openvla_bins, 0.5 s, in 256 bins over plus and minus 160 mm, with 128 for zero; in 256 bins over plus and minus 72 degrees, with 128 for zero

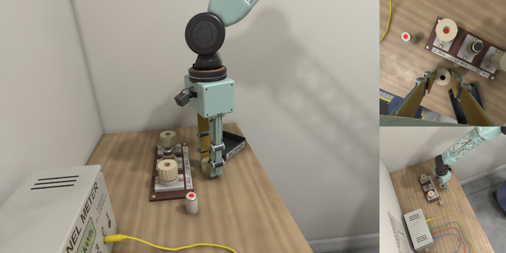R 58 100 674, 6 90 43, -37 -38 85, 48. Camera 421, -6 -90 -43

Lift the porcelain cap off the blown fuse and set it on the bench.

128 130 129 128 129 128 90
